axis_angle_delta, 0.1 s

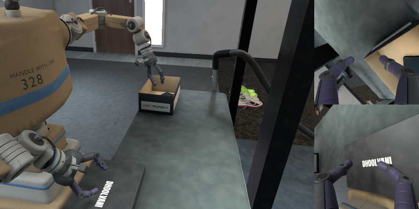R 323 -144 212, 47 48 -74, -14 -79 -60, 51, tips 0 -38 146, 0 30 146. L 391 494 290, 41 -22 -88, -63 63 -45, 53, tips 0 35 146, 0 -34 147. Camera 574 -642 719, -15 89 -44, 99 17 2

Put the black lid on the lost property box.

right position: -2.3 -0.4 0.7; rotation: 0.99 0.11 -0.13 7.7; gripper: 4.2; thumb: 0.0 0.5 0.0; index: 0.0 -0.1 0.0
left position: 0.1 -3.6 0.5; rotation: -0.75 -0.17 -0.63 10.3; gripper: 5.3; thumb: 0.0 0.0 0.0; index: 0.0 -0.1 0.0
